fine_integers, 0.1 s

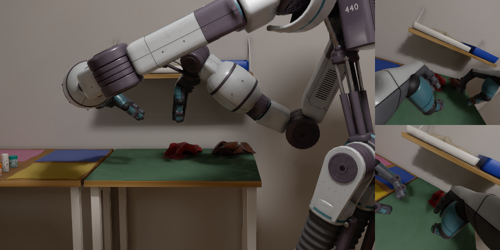R 613 22 955, 12 12 -99, 73 -69 0, 31, tips 20 32 154, 32 85 157, 6 83 156. L 699 134 967, -49 -65 -57, -78 63 -5, 34, tips 21 -31 153, 30 -85 154, 6 -85 154. Base. Camera -784 1398 1202, 69 -71 -14, -72 -70 -1
61285,2195,95452,-28148,-12130,-2403,3112,1972,3238,15361,3155,8489,15653,571,8291,15611,69894,13428,96653,9382,-20306,5472,3395,2138,-3090,15297,2983,-8524,15447,573,-8524,15446,0,0,0

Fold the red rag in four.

62565,1153,92125,-28469,-12048,-1921,5457,2018,1949,15306,3084,9541,15513,578,9476,15481,69907,13410,96663,9379,-20304,5474,3422,2158,-3109,15299,2979,-8475,15449,575,-8447,15443,-1,9,1
